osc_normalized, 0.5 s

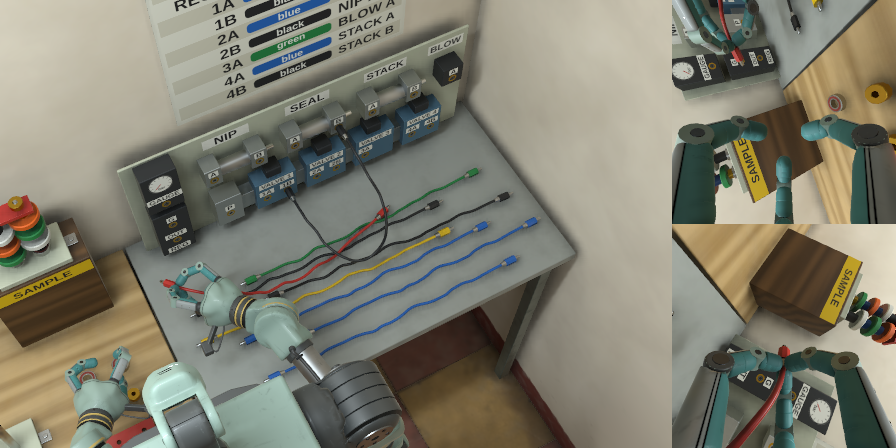R 537 -88 150, 79 56 -24, 25 6 97, 5, tips 0 -11 133, 8 5 133, -10 6 133. L 454 81 140, 82 -38 -43, -51 -14 -85, 41, tips 0 29 133, 24 -14 133, -25 -14 132. Base. Camera -333 5 1761, 45 -23 -86, -46 -89 -1

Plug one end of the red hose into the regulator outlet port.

[0.270, 0.176, -0.164, 0.009, -0.164, -0.192, 1.00, 0.000, 0.000, 0.000, 0.000, 0.000, 0.000, 0.000, 0.000, 0.000, 0.000, 0.000, 0.000, 0.000, 0.000, 0.000, 0.42, 0.000, 0.000, 0.000, 0.000, 0.000, 0.000, 0.000, 0.000, 0.000, 0.000, 0.000, 0.000]
